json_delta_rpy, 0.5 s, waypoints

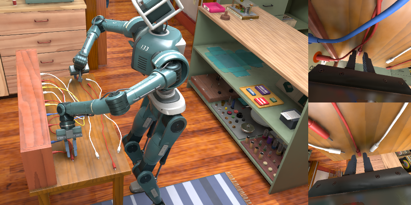R 390 -376 901, 5 -57 -82, 100 9 0, 20. L 527 281 893, 1 57 -82, -100 2 0, 20. Base. Camera 618 1392 1979, -32 -75 -58, -94 35 7

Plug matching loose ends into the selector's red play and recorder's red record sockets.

{"right": {"position": {"x": 0.3, "y": -3.6, "z": -14.7}, "rotation": {"roll": 0.0, "pitch": -0.1, "yaw": 0.0}}, "left": {"position": {"x": -14.3, "y": 1.2, "z": -3.7}, "rotation": {"roll": -0.1, "pitch": -0.1, "yaw": -0.1}}}
